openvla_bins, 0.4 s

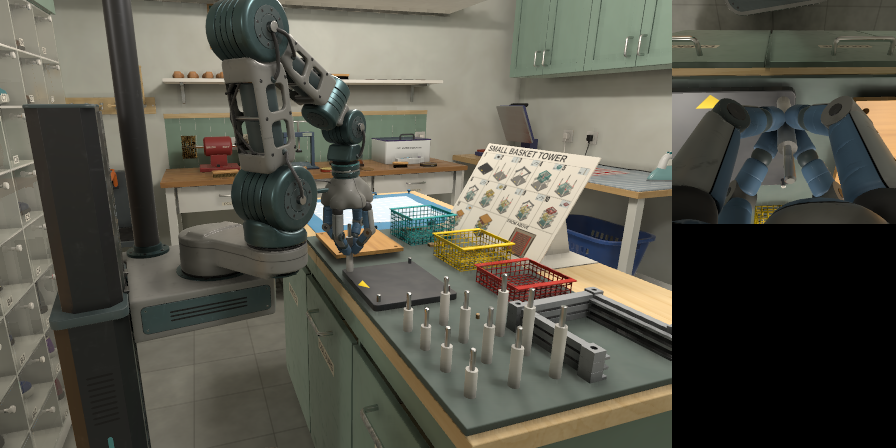R 29 49 980, 5 94 32, 46 -31 83, 9, tips 0 -12 157, 14 0 157, 0 16 158, -14 0 157. Base. Camera 391, -1 -96 -26

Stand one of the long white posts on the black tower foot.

128 127 128 128 128 128 18 128 116 134 146 127 137 128 148 139 110 128 138 128 128 128
